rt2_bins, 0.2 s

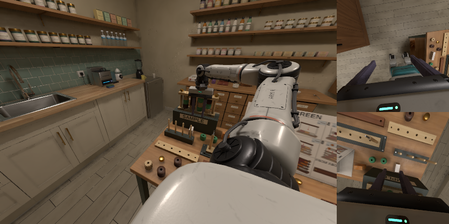R 226 -703 178, 0 0 -100, 100 10 0, 47. L 364 84 492, 0 0 -100, 0 -100 0, 128. Base. Head -63 29. Camera 113 -81 524, 40 -78 -48, -89 -45 0

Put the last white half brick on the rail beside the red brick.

0 128 128 128 128 128 128 162 128 128 128 128 128 128 0 148 128 128 128 128
